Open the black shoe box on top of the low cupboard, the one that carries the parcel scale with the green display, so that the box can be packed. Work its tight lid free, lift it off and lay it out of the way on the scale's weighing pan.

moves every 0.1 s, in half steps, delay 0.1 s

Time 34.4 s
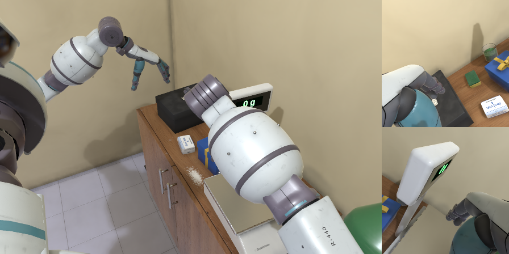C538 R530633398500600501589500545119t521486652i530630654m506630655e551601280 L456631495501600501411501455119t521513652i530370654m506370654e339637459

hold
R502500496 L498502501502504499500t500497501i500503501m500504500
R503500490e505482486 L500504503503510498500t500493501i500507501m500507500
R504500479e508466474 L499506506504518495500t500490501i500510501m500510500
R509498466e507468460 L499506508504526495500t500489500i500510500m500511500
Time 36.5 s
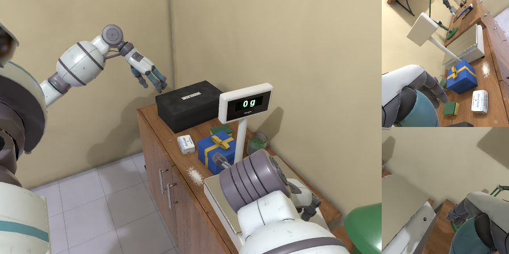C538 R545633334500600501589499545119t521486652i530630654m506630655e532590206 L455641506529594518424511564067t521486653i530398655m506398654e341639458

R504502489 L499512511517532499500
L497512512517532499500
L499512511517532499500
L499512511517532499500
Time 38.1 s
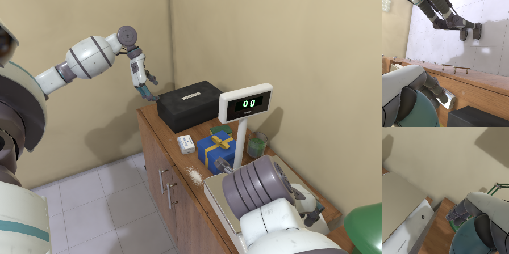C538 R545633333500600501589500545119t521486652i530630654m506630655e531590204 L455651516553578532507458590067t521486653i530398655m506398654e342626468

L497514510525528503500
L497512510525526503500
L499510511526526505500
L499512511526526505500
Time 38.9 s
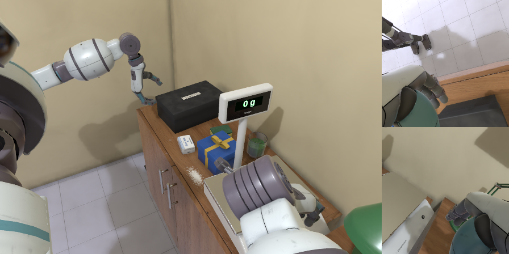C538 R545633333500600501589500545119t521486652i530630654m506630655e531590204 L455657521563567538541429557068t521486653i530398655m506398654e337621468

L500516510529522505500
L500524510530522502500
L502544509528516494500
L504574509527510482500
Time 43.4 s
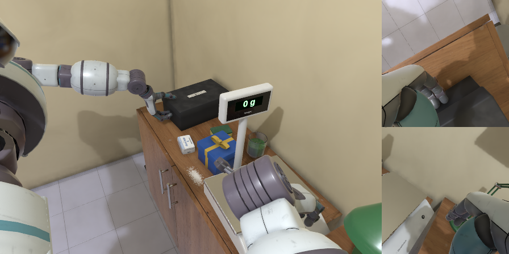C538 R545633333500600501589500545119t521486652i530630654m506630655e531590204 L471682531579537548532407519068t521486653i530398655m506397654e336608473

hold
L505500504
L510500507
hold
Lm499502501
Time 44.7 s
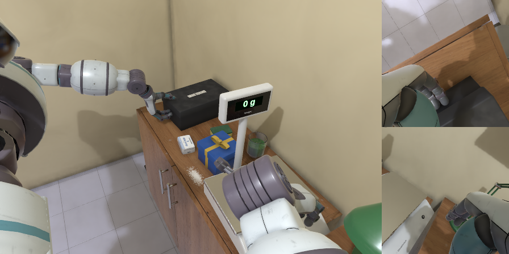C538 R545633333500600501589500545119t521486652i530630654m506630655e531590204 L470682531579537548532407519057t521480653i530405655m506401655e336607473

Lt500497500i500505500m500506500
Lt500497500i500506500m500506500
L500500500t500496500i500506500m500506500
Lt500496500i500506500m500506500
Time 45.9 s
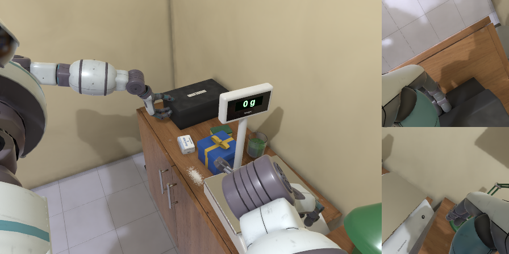C538 R545633333500600501589500545119t521486652i530630654m506630655e531590204 L469682531579537548532407519037t521475654i530420655m506416655e336606473

hold
Lm500507499
L502498499t500499500m500508499
hold
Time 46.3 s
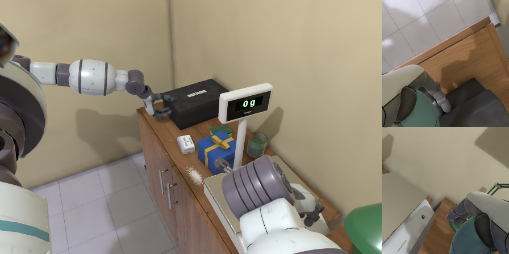C538 R545633333500600501589500545119t521486652i530630654m506630655e531590204 L469682530579537548532407519034t521475654i530420654m506420656e335605473

Lm500504499
L503500500t501486498i500506499m500504498
Lt502476494i500512496m500508496
Lt502472493i500515495m500510496
L500500500t502479495i500511496m500509496
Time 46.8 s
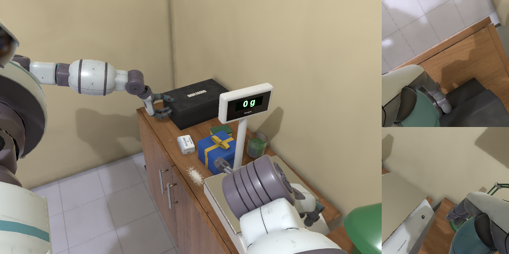C538 R545633333500600501589500545119t521486652i530630654m506630655e531590204 L469682530579537548532407519028t521471653i530423654m506421655e335605473

Lt501484497i499507499m500509497
Lt501488498i499502500m500506498
L501502502500500500500t501487497
Lt501485497i500502499
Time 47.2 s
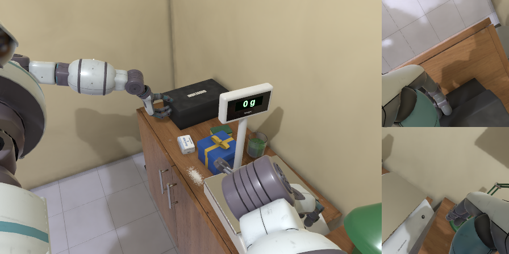C538 R545633333500600501589500545119t521486652i530630654m506630655e531590204 L469682530579537548532407519024t521470653i529427653m505423654e335604473

Lt501483496i500505498m501507498
Lt501482496i500506499
Lt501484497i500505499
Lt500493499i500502500m500503500
Lt500501500i500499500m499500500
Lm500499500
Lt500501500i500498500m500498500
Li500497500m500497500
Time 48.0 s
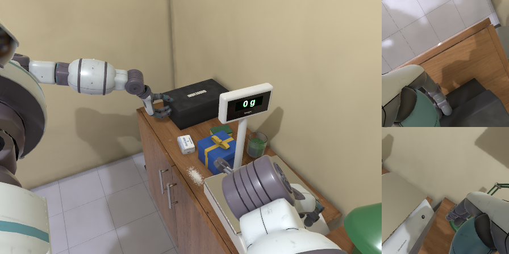C538 R545633333500600501589500545119t521486652i530630654m506630655e531590204 L469682530579537548532407519026t521472653i530427653m506423654e335604473

Lt500502500i500496500m500496500
Lt500505499i500489500m500490500
Lt500509499i500481501m500487500
Lt500510500i500479501m500485501
Lt500509500i500485501m500488501
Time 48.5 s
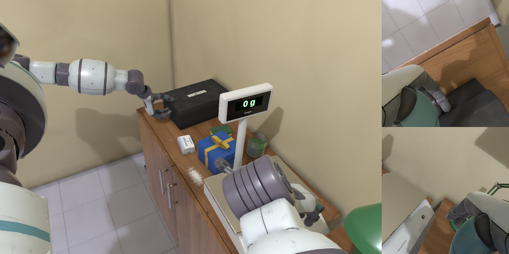C538 R545633333500600501589500545119t521486652i530630654m506630655e531590204 L469682530579537548532407519046t521478653i530412654m505411654e335605473

Lt500509501i500490501m500489501
Lt500506500m500493500
Lt500502500i500497500
Lt500499500
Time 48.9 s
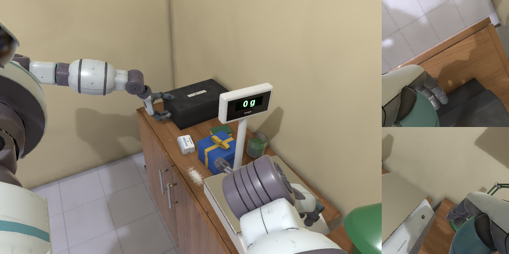C538 R545633333500600501589500545119t521486652i530630654m506630655e531590204 L469682530579537548532407519068t521488653i530399655m505399655e335605473

Li500499500
hold
L496496498
L491494494499502498500
L487492493499504498500
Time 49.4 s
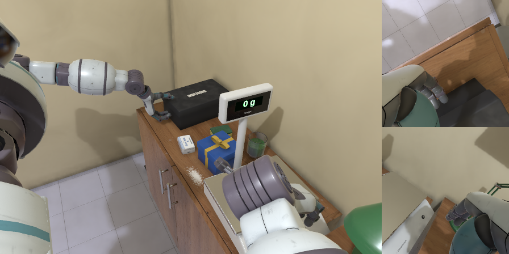C538 R545633333500600501589500545119t521486652i530630654m506630655e531590204 L468682530580537548531407519068t521487653i530398655m505398655e334602473

L487492493500506500500
L492494496
hold
hold
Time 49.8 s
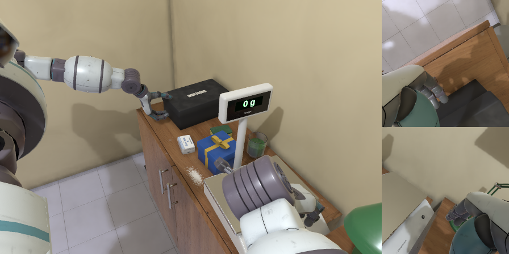C538 R545633333500600501589500545119t521486652i530630654m506630655e531590204 L466680529581537546532407518068t521487653i530398655m505398655e333599473

hold
L501500502
L504498505
L508498507
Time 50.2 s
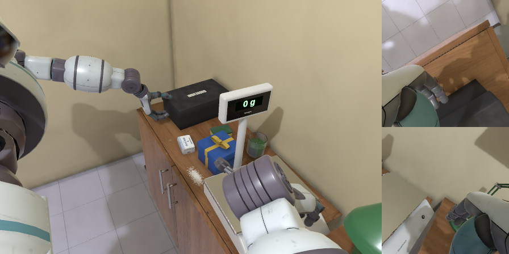C538 R545633333500600501589500545119t521486652i530630654m506630655e531590204 L466680529581537546532407518068t521487653i530398655m505398655e333599473

L510498507
L510500507
L509500506e504514499
L509502506e506520498
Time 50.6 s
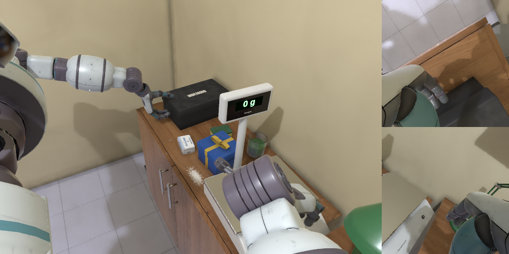C538 R545633333500600501589500545119t521486652i530630654m506630655e531590204 L469680530581537546532407518068t521487653i530398655m505398655e335600474

L509500506e507518500
L509500506
L509502506
L510498507
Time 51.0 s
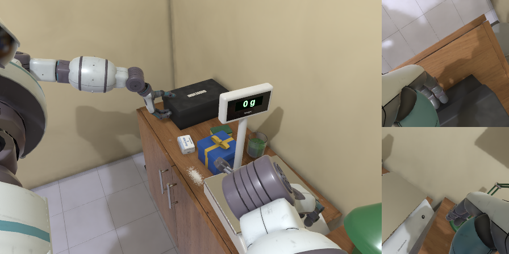C538 R545633333500600501589500545119t521486652i530630654m506630655e531590204 L471680531581537546532407518068t521487653i530398655m505398655e336603474

L509500506
R500500500 L500500500
hold
hold
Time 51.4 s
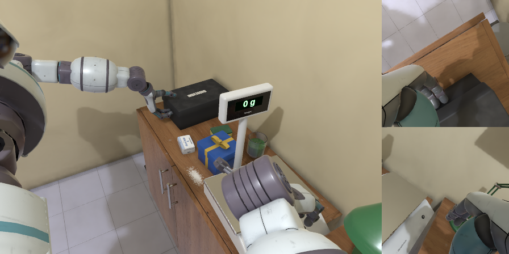C538 R545633333500600501589500545119t521486652i530630654m506630655e531590204 L471680532581537546532407518068t521487653i530398655m506398654e337604474

hold
hold
hold
L505500504
L509500506
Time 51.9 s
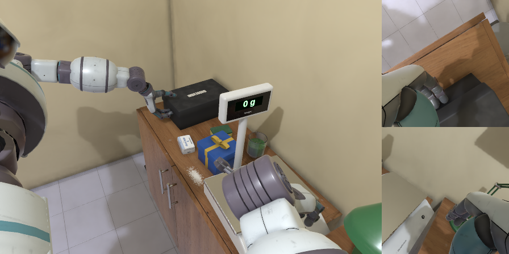C538 R545633333500600501589500545119t521486652i530630654m506630655e531590204 L471680532581537546532407518068t521487653i530398655m506398654e337604474

L509500506m501500501
hold
hold
L503502500t500498500i500502500m500501501
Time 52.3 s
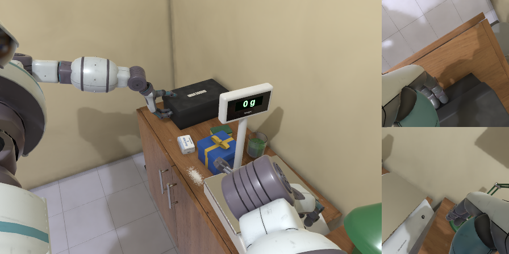C538 R545633333500600501589499545119t521486652i530630654m506630655e531590204 L472680532581538545533407519069t521487653i530398655m506397654e337604474

L499502498t500495500i500505500m499505501
L497502500m499505500
Lt500496500i500505500m499505500
L500498500t500496500i500505500m500506500
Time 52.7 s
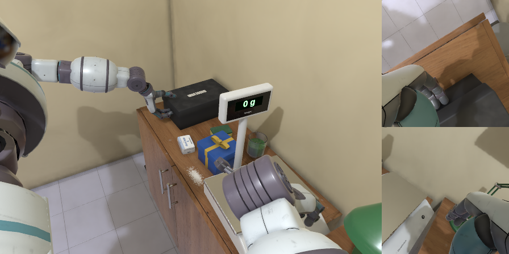C538 R545633333500600501589500545119t521486652i530630654m506630655e531590204 L471680532581537546532407518061t521483653i530402655m506400655e337603474

Lt500496500i500505500
L500500500t500496500i500505500m500506500
L500500500t500496500i500506500m500506500
Lt500496500i500506500m500506500
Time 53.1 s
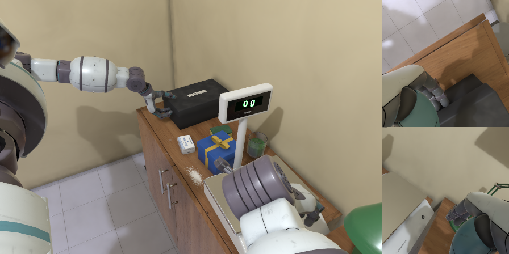C538 R545633333500600501589500545119t521486652i530630654m506630655e531590204 L471680531581537546532407518052t521478653i530408655m506404655e336603474

L500498500t500496500i500506500m500506500
Lt500496500i500500499m500506500
L502498499t500495500i500498500m500506500
Lt500495500i500498500m500507499
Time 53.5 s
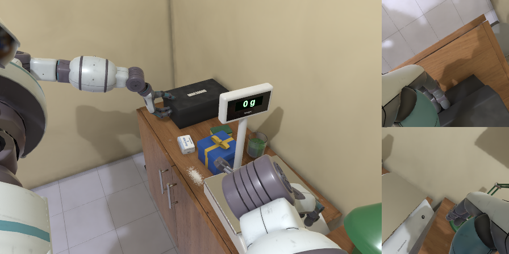C538 R545633333500600501589500545119t521486652i530630654m506630655e531590204 L470680531581537546532407518043t522474654i530412654m506408655e336602474

Lt500495500m500507499
L503500500t500495500m500507499
Lt500500499m500507499
L500500500t500500499i500501500m500501500
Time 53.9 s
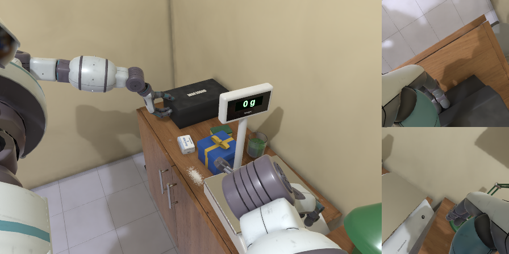C538 R545633333500600501589500545119t521486652i530630654m506630655e531590204 L470680531581537546532407518036t522468654i530410655m506413655e336602474

Lt500495499i500505499m500502499
hold
L500500500
L499500498m500503499
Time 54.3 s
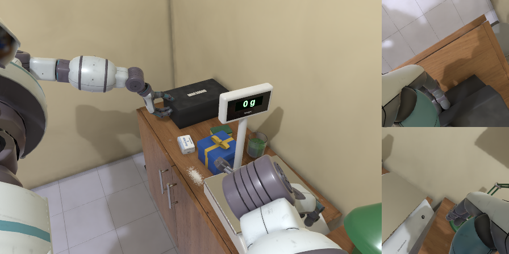C538 R545633333500600501589500545119t521486652i530630654m506630655e531590204 L470680531581537546532407518032t522466653i530414654m506413655e336601474

Lt500496499
L499500498
Li500502500m500503499
hold
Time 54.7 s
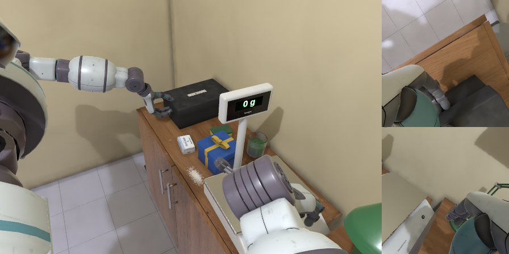C538 R545633333500600501589500545119t521486652i530630654m506630655e531590204 L470680531581537546532407518030t522464652i530414654m506414654e336601474

hold
L500498500t500499500m500501500
L500496500t500501500i500499500m500499500
hold
L501496502i500498500m500499500
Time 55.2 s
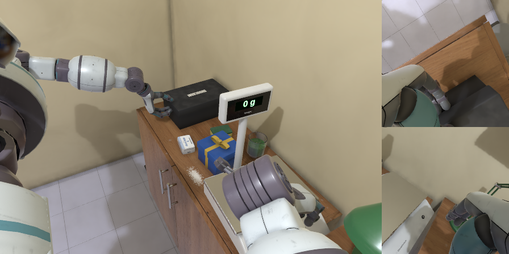C538 R545633333500600501589500545119t521486652i530630654m506630655e531590204 L470680531581537546532407518030t522464652i530415654m506413654e335600474

Lt500502500i500498500m500499500
L500496500t500502500i500498500m500499500
Lt500506500i500495500m500495500
L500498500t500511501i500491500m500491500
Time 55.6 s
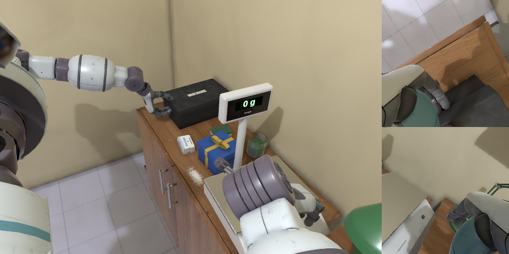C538 R545633333500600501589500545119t521486652i530630654m506630655e531590204 L470679531581537546532407518034t521466652i530412654m506411654e335599474

L500498500t500514501i500489500m500488500
Lt500515500i500488500m500489500
L504500502500502500500t500511500m500494500
L508500504i500497500m500498500
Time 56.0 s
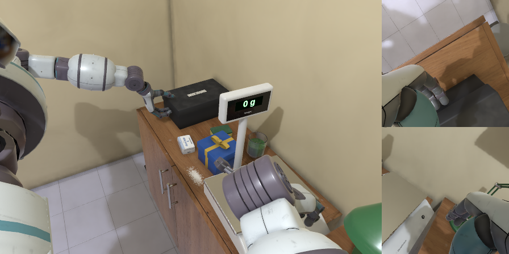C538 R545633333500600501589500545119t521486652i530630654m506630655e531590204 L470679531581537546532407518063t521482653i530399654m506398654e336599475

L509500506
L508500504
L508500504
L508498507
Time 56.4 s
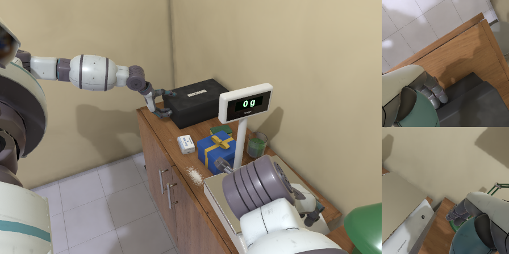C538 R545633333500600501589500545119t521486652i530630654m506630655e531590204 L472679532581537545532407518069t521486653i530397654m506397654e337602475

hold
hold
Lm500502500
hold
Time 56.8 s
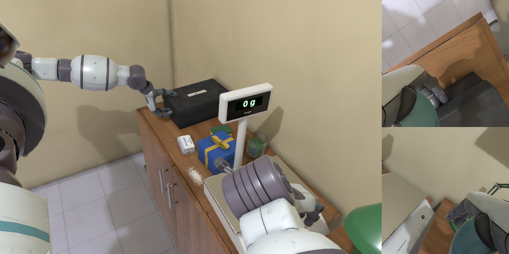C538 R545633333500600501589500545119t521486652i530630654m506630655e531590204 L472679532581538545533407518069t521487653i530397654m506397654e337602475

Lm500502501
L504500502
Lm500502501
L508500504
L512500506
hold
Lm500503501
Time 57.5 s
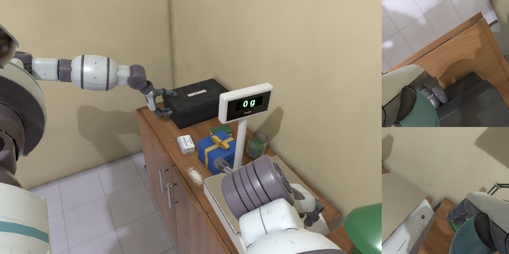C538 R545633333500600501589499545119t521486652i530630654m506630655e531590204 L472679532581538544533408518069t521487653i530397654m506396654e338603475

hold
hold
L505500504t500496500i500504500m500504500
L501500502t500495500i500505500m500505500
Lt500495500i500505500
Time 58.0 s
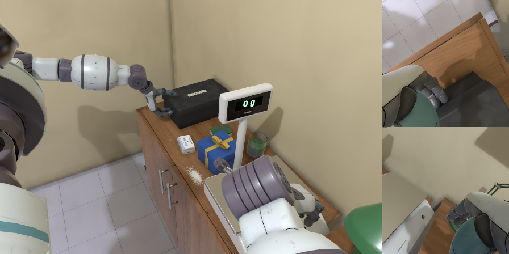C538 R545633333500600501589500545119t521486652i530630654m506630655e531590204 L472679532581538544533408518066t521485653i530399654m506397655e338602475

L500500500t500496500i500505500m500505500
Lt500496500
Lm499505500
Li500499500m499505500
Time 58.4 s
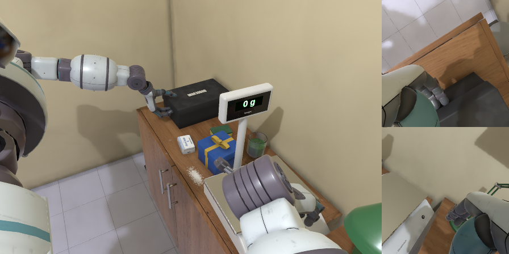C538 R545633333500600501589500545119t521486652i530630654m506630655e531590204 L471679532581537545533407518057t522480653i530404654m506400654e337601475

hold
L503498500t500501500i500500501m500501500
Lt500495500i500504500m500502500
Lt501488498i500509499m500505499
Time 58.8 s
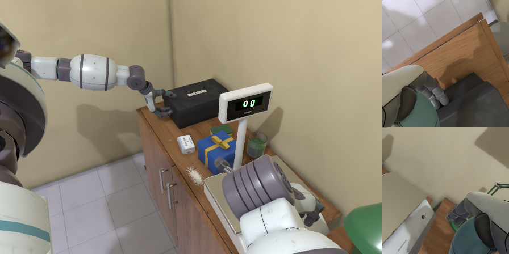C538 R545633333500600501589500545119t521486652i530630654m506630655e531590204 L471679532581537545533407518056t522479653i530404655m506400655e337601475

L501500502t501480496i500514497m500508498
Lt502477495i500517497m500510498
Lt501483496
Lt501484496i499518497m500509499
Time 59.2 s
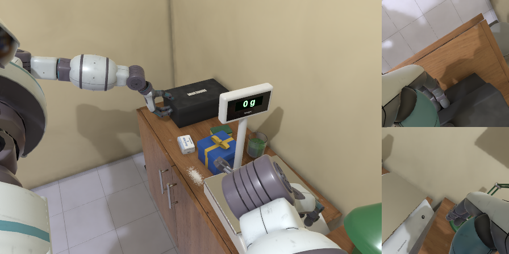C538 R545633333500600501589500545119t521486652i530630654m506630655e531590204 L471679532581537545533407518032t523462651i530411654m506408653e337601475

Lt501484495i499519496m500509499
Lt501483495i499519496
L506498501m500507499
L504498502t500486497i500515497m500505500
Lt500491498i500512498m500503500
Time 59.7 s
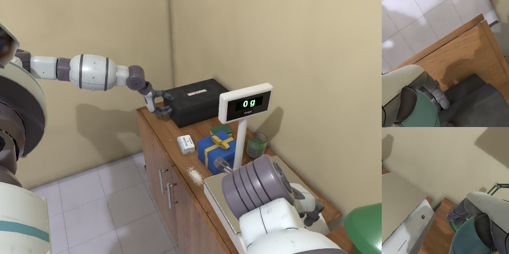C538 R545633333500600501589500545119t521486652i530630654m506630655e531590204 L471679531581538545533407518030t523463651i529413654m506411653e337600475

L504498502t500495499i500509498m500501500
Lt499500500i500506499m500500501
Lt499502500i500504499m500499500
L503498500
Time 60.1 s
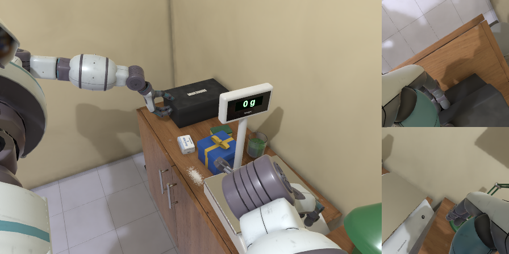C538 R545633333500600501589500545119t521486652i530630654m506630655e531590204 L471679532581537545532407518032t522464652i530413654m506410654e337600475

Lt499500500
L503500500t500498500m500501500
Li500503500m500502500
L500500500
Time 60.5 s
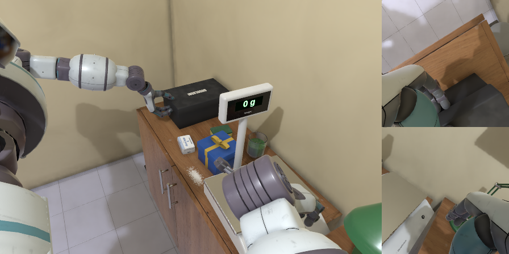C538 R545633333500600501589500545119t521486652i530630654m506630655e531590204 L471679531581537545532407518034t522466652i530413654m506410654e336600475

hold
Li500504499m500501500
L500500500
hold
Lt500497499m500501500
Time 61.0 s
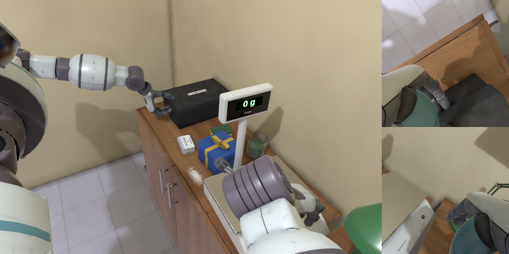C538 R545633333500600501589500545119t521486652i530630654m506630655e531590204 L470679531581537545532407518033t522466652i530414654m506412654e336599475

Li500503500
hold
Lt500494501i500507501m500508501
Lt500491501i501512498m500507501
Li502512497
hold
Lt500491499i500508498
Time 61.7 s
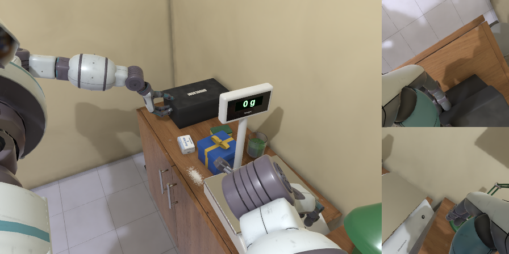C538 R545633333500600501589500545119t521486652i530630654m506630655e531590204 L470679531581537545532407518028t522465655i532419654m506414656e336599475

Li499504499
Li499503500
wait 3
L504500499t499494498i498502500m500504498
Li498504500
L503498500
